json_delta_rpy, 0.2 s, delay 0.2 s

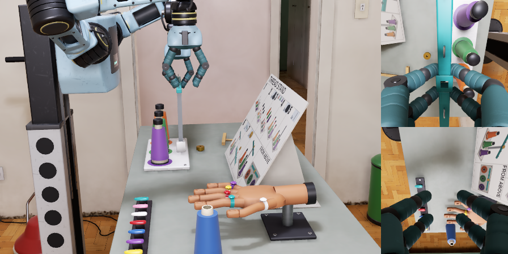R 338 -419 309, 0 0 -100, 100 -2 0, 32, tips 18 -24 131, 19 24 131, -19 24 131, -19 -24 131. L 324 -71 240, 0 0 -100, -100 1 0, 9, tips 19 13 130, 19 -13 131, -19 -13 131, -19 13 130. Base. Camera 307 -1563 510, 3 96 -27, 100 -4 -3

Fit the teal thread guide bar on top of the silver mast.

{"right": {"grip": 0.28}, "left": {"position": {"x": 0.4, "y": -0.5, "z": -4.8}, "rotation": {"roll": 0.0, "pitch": 0.3, "yaw": 0.0}, "grip": 0.00}}
